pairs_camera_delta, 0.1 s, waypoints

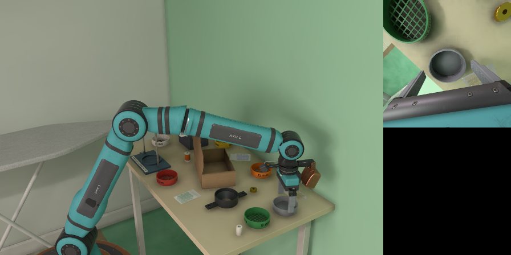R 346 266 1405, 3 91 41, -9 -40 91, 110. Camera 870, -3 -91 -41

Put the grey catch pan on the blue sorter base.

position x=+1 y=+17 z=+8 rotation rx=+0.0 ry=+0.0 rz=-0.1
